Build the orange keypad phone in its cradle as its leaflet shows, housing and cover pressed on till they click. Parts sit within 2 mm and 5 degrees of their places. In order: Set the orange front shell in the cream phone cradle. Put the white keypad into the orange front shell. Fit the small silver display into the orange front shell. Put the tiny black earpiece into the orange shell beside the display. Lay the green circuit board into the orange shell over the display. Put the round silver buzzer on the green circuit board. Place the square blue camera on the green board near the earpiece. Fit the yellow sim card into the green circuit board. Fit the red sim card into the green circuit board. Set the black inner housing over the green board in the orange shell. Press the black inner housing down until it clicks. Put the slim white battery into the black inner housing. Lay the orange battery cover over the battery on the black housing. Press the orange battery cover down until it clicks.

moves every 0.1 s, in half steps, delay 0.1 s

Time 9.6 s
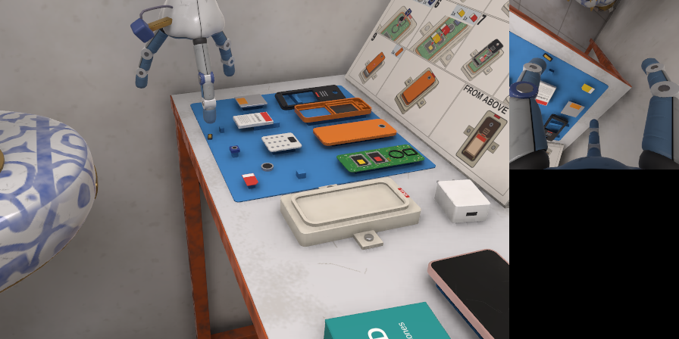C531 R476573430495599512463487592142t500420647i569540647m431540647e438451384

R521490499499492499500t500511500i491495500m509495500
R528492498499492499500t500508500i491495500m509495500
R533494497497492500500t500506500i491495500m509495500
R535494497497492500500t500505500i491495500m509495500
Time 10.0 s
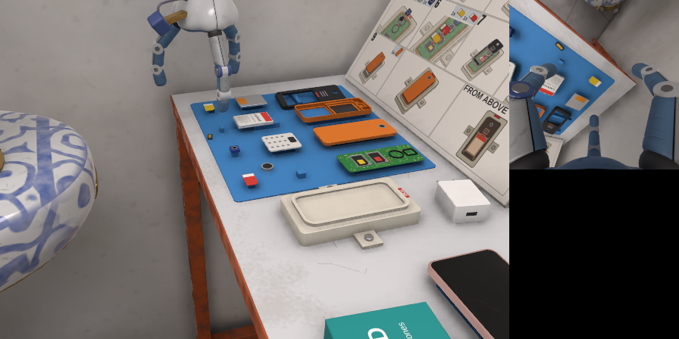C531 R481571430495599511457488590116t500433647i557533647m443533647e439452384

R540496498499492499500t500505500i491495500m509495500
R541496497497492497500t500506500i491495500m509495500
R541496497497492497500t500507500i491494500m509494500
R540498498499494499500t500508500i490494500m510494500
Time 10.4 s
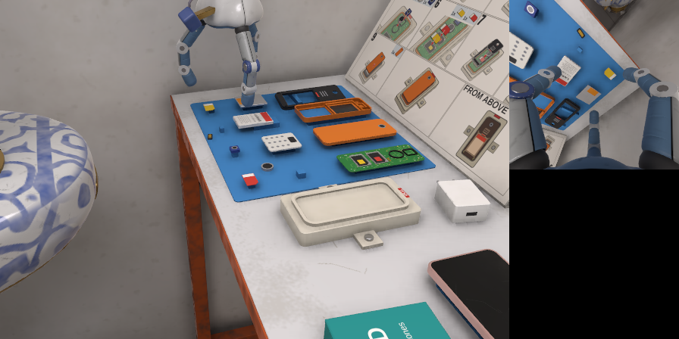C531 R490570429495600508452490587095t500440647i546527647m454527647e444454385

R541500497499494499500t500508500i490494496m510494496
R541500497499492499500t500508499i490494491m510494491
R541500497499492499500t500508499i496498495m504498495
R540502498497492497500t500510496i497498495m503498495
